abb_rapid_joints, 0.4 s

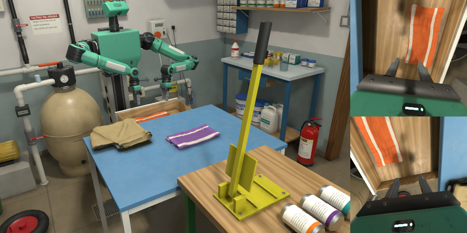R joints 98 21 -118 112 -98 64 3, 492 -46 908, 9 0 -100, 100 -2 9, 52. L joints 42 51 -62 124 61 -85 -27, 453 187 871, 8 -19 -98, -100 2 -9, 52. Torso joints 675. Base. Camera 2195 -672 1586, -80 43 -41, 49 87 -5
T_ROB_R: MoveAbsJ [98.4,21.2,-118.1,112.1,-97.8,64.1,3.3], vmax, fine, tool0;
T_ROB_R: g_MoveTo 51.9;
T_ROB_L: MoveAbsJ [42.5,51.0,-61.6,124.3,60.7,-84.5,-27.4], vmax, fine, tool0;
T_ROB_L: g_MoveTo 51.8;
Set_torso [674.6];
Set_base [0.0,0.0,0.0];

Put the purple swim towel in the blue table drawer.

T_ROB_R: MoveAbsJ [99.6,25.0,-119.6,113.7,-101.1,63.3,2.3], vmax, fine, tool0;
T_ROB_L: MoveAbsJ [51.5,36.3,-65.8,118.9,55.2,-98.6,-20.1], vmax, fine, tool0;
